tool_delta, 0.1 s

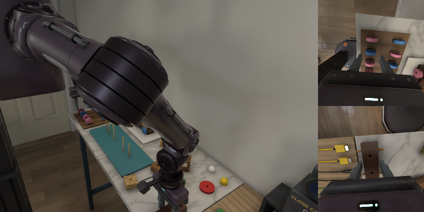R 51 570 445, 0 100 0, -59 0 81, 51. L -399 531 1055, 0 100 0, 82 0 57, 51. Base. Camera 604, 2 43 90, 100 -4 0

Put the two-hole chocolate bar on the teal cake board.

R500500510500500500498 L500500500 B500500500
